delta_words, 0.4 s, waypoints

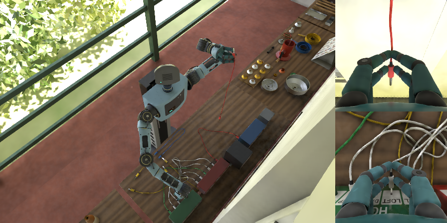R 6 1744 398, -14 98 14, 70 0 72, 0, tips 19 -4 131, 19 8 132, -19 12 131, -19 -12 131. L 327 1003 979, 71 -16 -69, 70 0 72, 0, tips 19 5 130, 19 -5 131, -19 -12 131, -19 12 131. Base. Camera 2594, -4 85 53, 100 5 0

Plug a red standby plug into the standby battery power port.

R right 6 up 1 near 6 tipaway 0t500503498i500493497m500496499r500504499 L right 0 tipaway 0t500482490i500529480m500531481r500468481 B500500500
